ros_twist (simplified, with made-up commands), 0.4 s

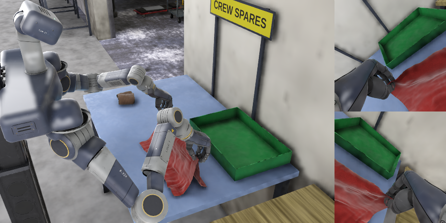R 514 -188 957, 0 -1 -100, 100 -3 0, 0, tips 15 33 124, 18 47 124, 4 46 125, -12 47 122, -28 49 109. L 524 155 957, 0 0 -100, -100 3 0, 0, tips 17 -43 122, 20 -57 124, 4 -56 124, -13 -53 122, -28 -55 109. Base. Camera 42 -1022 1724, 33 79 -51, 91 -40 -2

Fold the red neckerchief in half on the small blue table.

right_twist: {linear: {x: 0.169, y: -0.003, z: 0.138}, angular: {x: 0.00, y: 0.00, z: 0.00}}
right_gripper: {position: 0.000}
right_thumb: {thumb_x: 0.000, thumb_y: 0.000, thumb_z: 0.000}
right_index: {index_x: 0.000, index_y: 0.000, index_z: 0.000}
right_middle: {middle_x: 0.000, middle_y: 0.000, middle_z: 0.000}
right_ring: {ring_x: 0.000, ring_y: 0.000, ring_z: 0.000}
right_little: {little_x: 0.000, little_y: 0.000, little_z: 0.000}
left_twist: {linear: {x: 0.170, y: -0.004, z: 0.137}, angular: {x: 0.00, y: 0.00, z: 0.00}}
left_gripper: {position: 0.000}
left_thumb: {thumb_x: 0.000, thumb_y: 0.000, thumb_z: 0.000}
left_index: {index_x: 0.000, index_y: 0.000, index_z: 0.000}
left_middle: {middle_x: 0.000, middle_y: 0.000, middle_z: 0.000}
left_ring: {ring_x: 0.000, ring_y: 0.000, ring_z: 0.000}
left_little: {little_x: 0.000, little_y: 0.000, little_z: 0.000}
cmd_vel: {linear: {x: 0.000, y: 0.000}, angular: {z: 0.000}}
